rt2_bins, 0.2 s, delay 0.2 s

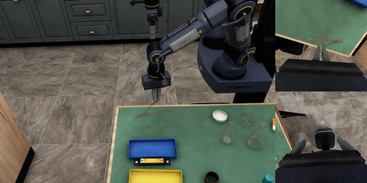R 442 51 223, 0 0 -100, 0 -100 0, 110. L 435 386 79, 0 1 -100, 97 24 0, 7. Camera 459 1159 790, 5 -75 -66, -100 -2 -5

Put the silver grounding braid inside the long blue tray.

0 128 128 128 128 128 128 0 138 139 150 128 128 128 255
